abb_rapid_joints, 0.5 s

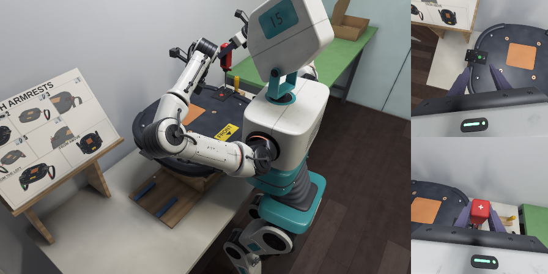R joints 130 66 -84 126 88 -94 61, 452 -276 474, 71 -4 -71, -4 -100 1, 42. L joints 143 45 -90 118 114 -104 88, 368 196 474, 43 12 -89, 26 -97 0, 61. Torso joints 330. Base. Camera -170 805 1057, 42 -62 -66, -84 -54 -3
T_ROB_R: MoveAbsJ [129.8,65.8,-83.6,125.7,88.3,-94.4,61.3], vmax, fine, tool0;
T_ROB_R: g_MoveTo 41.8;
T_ROB_L: MoveAbsJ [142.8,45.2,-90.1,118.1,114.0,-104.1,87.6], vmax, fine, tool0;
T_ROB_L: g_MoveTo 61.0;
Set_torso [329.8];
Set_base [0.0,0.0,0.0];

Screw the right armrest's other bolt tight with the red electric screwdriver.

T_ROB_R: MoveAbsJ [130.9,65.1,-82.3,124.9,89.8,-95.9,61.2], vmax, fine, tool0;
T_ROB_R: g_MoveTo 31.9;
T_ROB_L: MoveAbsJ [142.8,45.2,-90.1,118.2,114.0,-104.0,87.7], vmax, fine, tool0;
Set_base [-0.1,0.0,0.0];
